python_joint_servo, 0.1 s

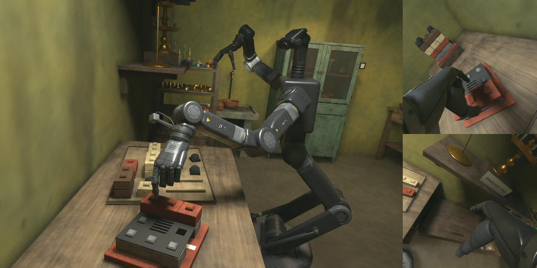R joints 118 42 -63 109 -92 111 -115, 406 -162 1240, 0 0 -100, 100 0 0, 96, tips 15 -12 123, 21 106 124, 4 106 125, -13 107 122, -28 104 102. L joints 44 57 10 58 8 -88 45, 410 774 946, 3 0 -100, -9 -100 0, 45, tips 15 -6 124, 15 -88 125, 6 -43 74, -10 -41 66, -21 -39 59. Torso joints 272. Base. Camera 185 1391 1324, 19 -93 -31, -97 -23 8
right.servo_j([2.065, 0.725, -1.097, 1.906, -1.613, 1.937, -2.005])
right.gripper.move(0.096)
right.move_thumb(0.015, -0.012, 0.123)
right.move_index(0.021, 0.106, 0.124)
right.move_middle(0.004, 0.106, 0.125)
right.move_ring(-0.013, 0.107, 0.122)
right.move_little(-0.028, 0.104, 0.102)
left.servo_j([0.766, 0.992, 0.176, 1.017, 0.139, -1.539, 0.779])
left.gripper.move(0.045)
left.move_thumb(0.015, -0.006, 0.124)
left.move_index(0.015, -0.088, 0.125)
left.move_middle(0.006, -0.043, 0.074)
left.move_ring(-0.010, -0.041, 0.066)
left.move_little(-0.021, -0.039, 0.059)
torso.move(0.272)
base.move(0.000, 0.000, 0.000)

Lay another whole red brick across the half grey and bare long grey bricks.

right.servo_j([2.067, 0.720, -1.098, 1.905, -1.613, 1.938, -2.002])
left.servo_j([0.768, 0.993, 0.176, 1.010, 0.140, -1.533, 0.778])
left.move_little(-0.021, -0.039, 0.060)
base.move(-0.001, 0.004, 0.000)
